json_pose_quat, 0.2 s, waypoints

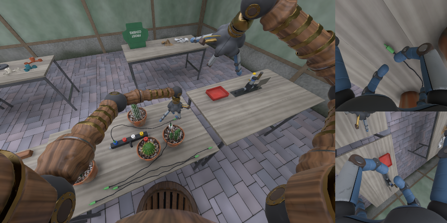R 702 -223 619, 57 2 -82, 67 -58 46, 25, tips 0 -22 163, 144 0 159, 0 22 163, -144 0 159. L 738 -45 75, 0 0 -100, -86 -51 0, 25, tips 0 22 163, 145 0 158, 0 -22 163, -145 0 158. Base. Camera 115 0 892, 63 2 -77, 3 -100 0
{"right": {"position": [0.702, -0.223, 0.619], "rotation": [0.130, 0.847, 0.439, 0.272], "gripper": 0.025, "thumb": [0.000, -0.022, 0.163], "index": [0.144, 0.000, 0.159], "middle": [0.000, 0.022, 0.163], "ring": [-0.144, 0.000, 0.159]}, "left": {"position": [0.738, -0.045, 0.075], "rotation": [0.000, -0.869, 0.494, -0.002], "gripper": 0.025, "thumb": [0.000, 0.022, 0.163], "index": [0.145, 0.000, 0.158], "middle": [0.000, -0.022, 0.163], "ring": [-0.145, 0.000, 0.158]}, "base": [0.000, 0.000, 0.000]}

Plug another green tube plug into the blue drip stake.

{"right": {"rotation": [0.130, 0.847, 0.439, 0.271], "gripper": 0.026, "thumb": [0.000, -0.023, 0.163], "index": [0.147, 0.000, 0.157], "middle": [0.000, 0.023, 0.163], "ring": [-0.147, 0.000, 0.157]}, "left": {"position": [0.741, -0.047, 0.051], "thumb": [0.000, 0.023, 0.163], "index": [0.146, 0.000, 0.158], "ring": [-0.146, 0.000, 0.158]}}
